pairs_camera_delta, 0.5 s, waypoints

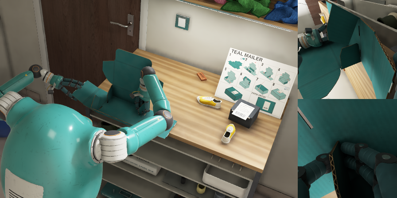R -40 62 2044, -15 79 59, -54 -57 62, 0, tips 0 -17 144, 12 -1 144, -12 1 145. L -369 -36 2029, 89 45 10, -32 45 83, 126, tips 0 75 146, 12 -74 147, -12 -74 147. Base. Camera 2261, 6 -76 -64

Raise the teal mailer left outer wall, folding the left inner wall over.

R: position x=+2 y=+14 z=+9 rotation rx=-0.8 ry=-0.2 rz=+0.7 thumb thumb_x=+0 thumb_y=+6 thumb_z=-1 index index_x=+0 index_y=+0 index_z=+0 middle middle_x=+0 middle_y=-5 middle_z=-1 | L: position x=+11 y=+2 z=-25 rotation rx=+20.3 ry=+3.2 rz=+8.9 grip=-1 thumb thumb_x=+0 thumb_y=-1 thumb_z=+0 index index_x=+0 index_y=+1 index_z=+0 middle middle_x=+0 middle_y=+1 middle_z=+0 | base forward=+0 left=+0 turn_left=+0.0
